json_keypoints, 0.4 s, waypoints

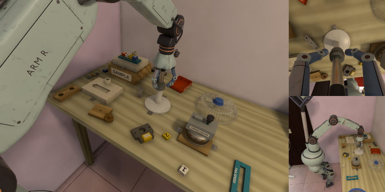R 518 -274 134, 0 0 -100, -90 -43 0, 50, tips 0 -34 147, 28 16 147, -28 17 147. Camera -80 -249 529, 78 6 -63, 13 -99 7
{"arm": {"points": [517.2, -273.9, 254.1, 549.4, -259.3, 134.2, 486.0, -289.2, 134.0], "thumb": [0.0, -33.7, 146.9], "index": [28.3, 16.1, 146.5], "middle": [-28.3, 16.5, 146.8]}}

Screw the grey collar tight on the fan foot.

{"arm": {"points": [515.9, -273.5, 253.8, 525.9, -240.3, 133.7, 507.5, -307.7, 133.9], "thumb": [0.0, -32.5, 146.8], "index": [28.3, 16.1, 146.6], "middle": [-29.2, 17.4, 146.2]}}
